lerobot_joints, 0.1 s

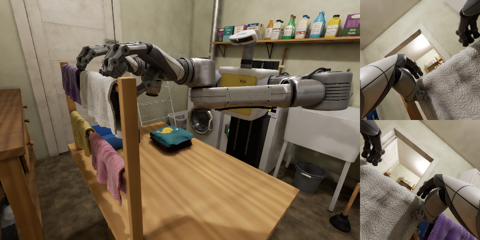R joints 87 35 -74 80 -4 -60 95, 881 -18 1195, 85 3 -53, 53 2 85, 45, tips 14 20 134, 25 82 135, 7 82 135, -11 82 131. L joints 86 54 -81 87 -5 -48 104, 882 165 1197, 85 -4 -53, -53 2 -85, 45, tips 14 -20 134, 25 -82 135, 7 -81 135, -11 -82 132. Torso joints 632. Base. Camera 1026 521 1252, -63 -69 -34, -75 66 4
{"right_j1.pos": 87.0, "right_j2.pos": 35.3, "right_j3.pos": -74.4, "right_j4.pos": 79.6, "right_j5.pos": -4.4, "right_j6.pos": -59.8, "right_j7.pos": 94.6, "right_grip.pos": 44, "right_thumb_x.pos": 13.6, "right_thumb_y.pos": 20.3, "right_thumb_z.pos": 133.9, "right_index_x.pos": 24.8, "right_index_y.pos": 81.7, "right_index_z.pos": 135.4, "right_middle_x.pos": 6.7, "right_middle_y.pos": 81.9, "right_middle_z.pos": 135.2, "right_ring_x.pos": -11.4, "right_ring_y.pos": 81.9, "right_ring_z.pos": 131.3, "left_j1.pos": 86.3, "left_j2.pos": 54.3, "left_j3.pos": -80.8, "left_j4.pos": 86.9, "left_j5.pos": -5.5, "left_j6.pos": -48.3, "left_j7.pos": 103.6, "left_grip.pos": 44, "left_thumb_x.pos": 13.5, "left_thumb_y.pos": -19.9, "left_thumb_z.pos": 134.1, "left_index_x.pos": 24.5, "left_index_y.pos": -81.6, "left_index_z.pos": 135.1, "left_middle_x.pos": 6.5, "left_middle_y.pos": -81.3, "left_middle_z.pos": 135.2, "left_ring_x.pos": -11.3, "left_ring_y.pos": -82.5, "left_ring_z.pos": 131.6, "t1.pos": 631.7, "forward.pos": 0.0, "left.pos": 0.0, "turn_left.pos": 0.0}

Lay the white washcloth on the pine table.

{"right_j1.pos": 87.0, "right_j2.pos": 35.3, "right_j3.pos": -74.4, "right_j4.pos": 79.6, "right_j5.pos": -4.4, "right_j6.pos": -59.8, "right_j7.pos": 94.6, "right_grip.pos": 36, "right_thumb_x.pos": 14.6, "right_thumb_y.pos": 24.8, "right_thumb_z.pos": 133.9, "right_index_x.pos": 24.8, "right_index_y.pos": 77.1, "right_index_z.pos": 135.4, "right_middle_x.pos": 6.7, "right_middle_y.pos": 77.4, "right_middle_z.pos": 135.2, "right_ring_x.pos": -11.4, "right_ring_y.pos": 77.3, "right_ring_z.pos": 131.3, "left_j1.pos": 86.3, "left_j2.pos": 54.3, "left_j3.pos": -80.8, "left_j4.pos": 86.9, "left_j5.pos": -5.5, "left_j6.pos": -48.2, "left_j7.pos": 103.5, "left_grip.pos": 37, "left_thumb_x.pos": 14.5, "left_thumb_y.pos": -24.4, "left_thumb_z.pos": 134.1, "left_index_x.pos": 24.5, "left_index_y.pos": -78.1, "left_index_z.pos": 135.1, "left_middle_x.pos": 6.5, "left_middle_y.pos": -76.8, "left_middle_z.pos": 135.2, "left_ring_x.pos": -11.3, "left_ring_y.pos": -76.9, "left_ring_z.pos": 131.7, "t1.pos": 631.7, "forward.pos": 0.1, "left.pos": -0.1, "turn_left.pos": 0.0}
